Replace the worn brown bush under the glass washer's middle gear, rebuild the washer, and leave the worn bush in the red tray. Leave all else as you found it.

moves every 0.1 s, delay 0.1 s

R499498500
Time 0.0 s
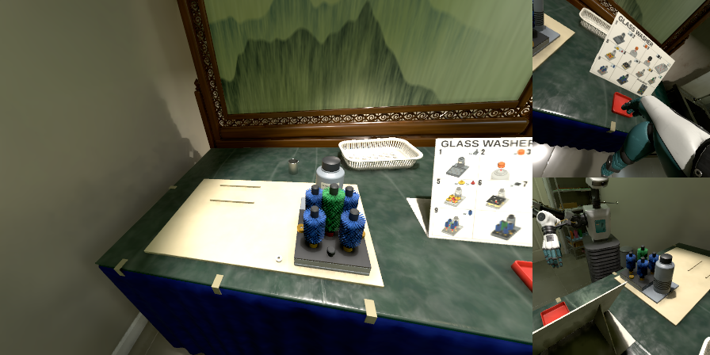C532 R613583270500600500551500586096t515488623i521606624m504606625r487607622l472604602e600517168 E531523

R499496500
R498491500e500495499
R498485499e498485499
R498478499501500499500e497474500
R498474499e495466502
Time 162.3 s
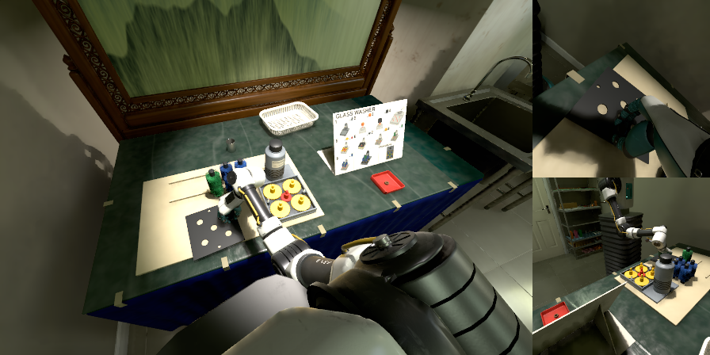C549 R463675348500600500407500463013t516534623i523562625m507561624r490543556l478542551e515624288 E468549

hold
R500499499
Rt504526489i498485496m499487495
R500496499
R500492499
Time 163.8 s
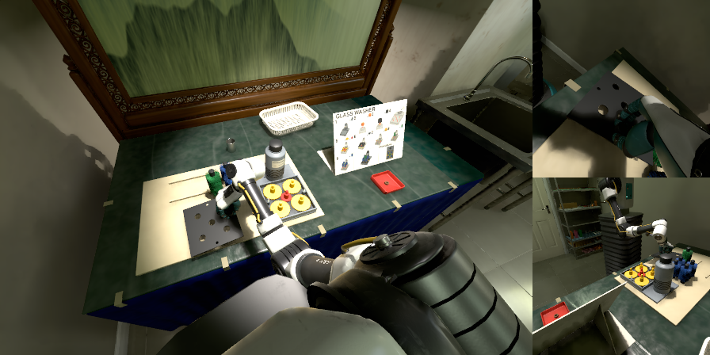C549 R463664348500600500407501463010t516535623i523561626m506559625r490543556l478542551e515623288 E468549

R506494495
R513489491500502501500
R523482486499503501500
R531478483499504501500
R537478483499508501500
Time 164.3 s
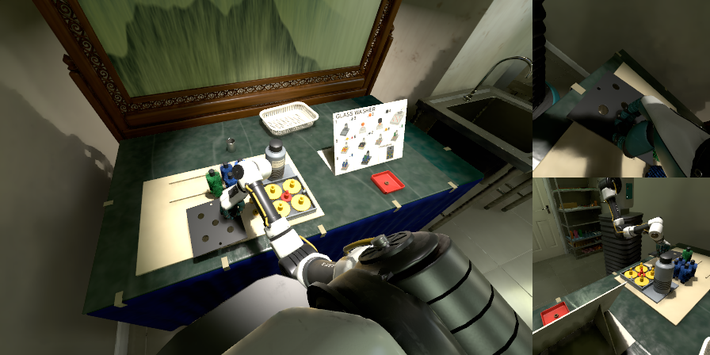C549 R469660345500600500406500466010t516535623i523561626m506559624r490543556l478542551e520625286 E468549

R539481484499512501500
R541483486499515501500
R541485488499516502500
R540489491499518502500
R537492495499519502500
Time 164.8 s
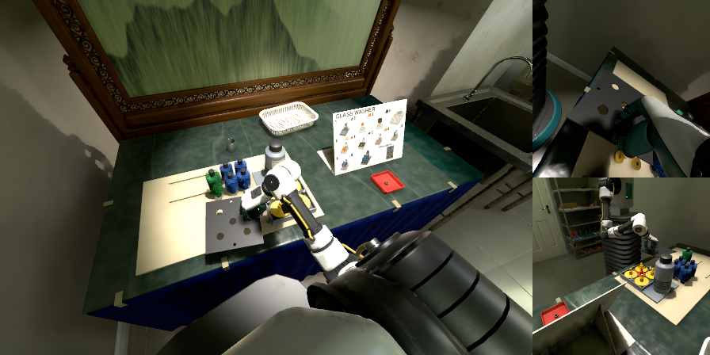C549 R488652338498600500401498487010t516535623i523561626m506559624r490543556l478542551e547627280 E469549

R535496498499520502500
R533497501499521502500
R529499503499521502500
R525498504500521501500
R521499505500520501500
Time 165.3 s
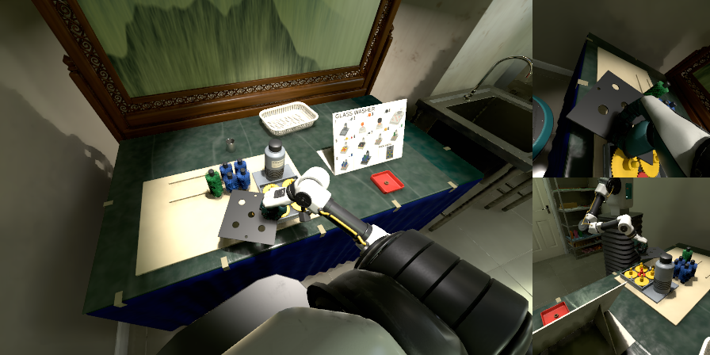C549 R504651338496600499402496521010t516535623i523561626m506559624r490543556l478542551e581612277 E468549

R517498505500520502500
R516499506500520502500
R515499506500521502500
R514499506499521502500
R513498507499521502500
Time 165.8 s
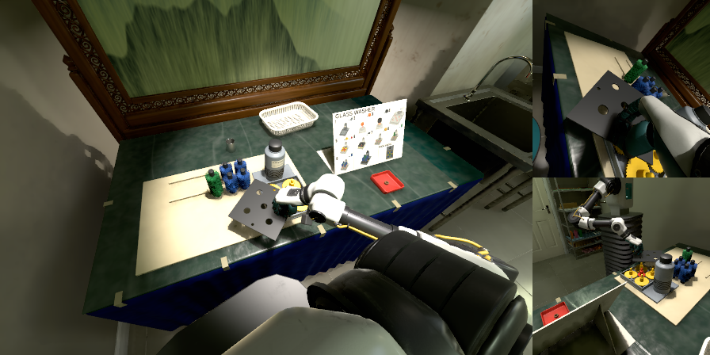C549 R513651341493600500415494552010t516535623i523561626m506559624r490543556l478542551e595598276 E468549

R512498508500520502500
R512499508500520501500
R511499508500520501500
R510499508500521501500
R508499509500521502500
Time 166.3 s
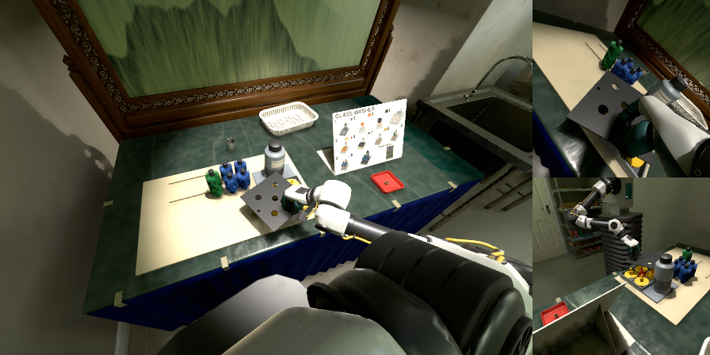C549 R520651345491600502437493578010t516535623i523561626m506559624r490543556l478542551e599594273 E468549

R507500509500521502500
R508501512500519501500
R509504516500516501500
R508506519500511500500
R506507519500507500500
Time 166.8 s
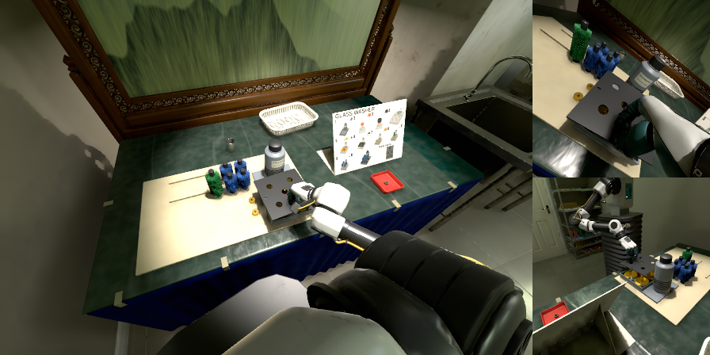C549 R524652351489599503464493593010t516535623i523561626m506559624r490543556l478542551e594601268 E468549

R502505513
hold
hold
R499498499501500500500
hold
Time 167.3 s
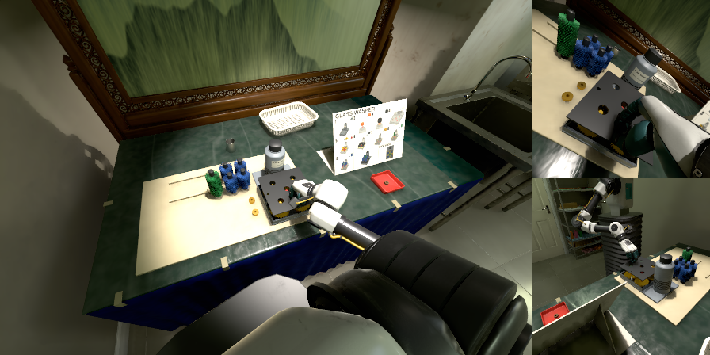C549 R526654355490599503468493595010t516535623i523561626m506559624r490543556l478542551e591605269 E468549

hold
R498499500
R498501500
R497503500500501500500
R498504500
R498505500
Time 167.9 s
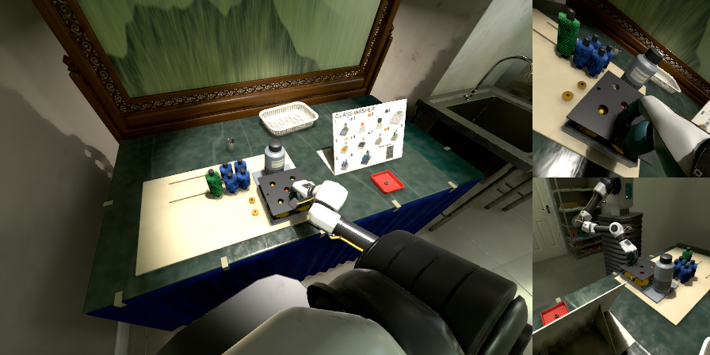C549 R526655355490599504468493595010t516535623i523561626m506559624r490543556l478542551e590606268 E468549

R499505500
R499505500
R499504500
R499505500
R499504500
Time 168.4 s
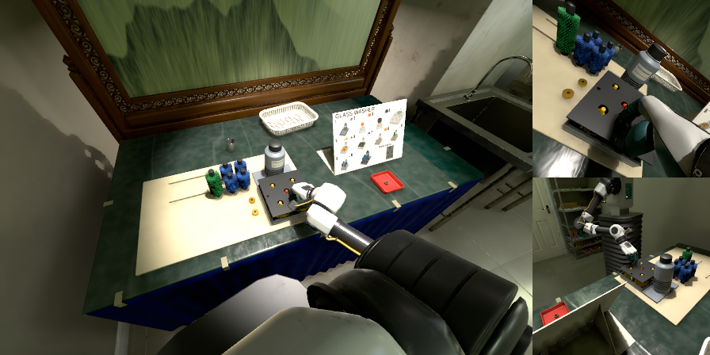C549 R526658355490599503469494595010t516535623i523561626m506559624r490543556l478542551e587609266 E468549

R499505500
R498505500
R498505500
R499504500
R499504500
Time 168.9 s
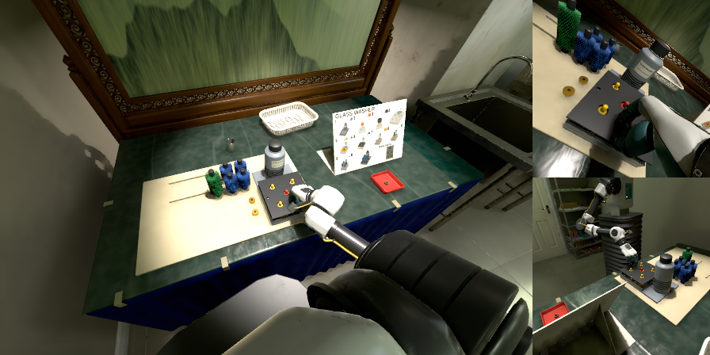C549 R525662355490599503469494595010t516535623i523561626m506559624r490543556l478542551e584612265 E468549

R499505500
R499505500
R499504500
R499504500
R498505500
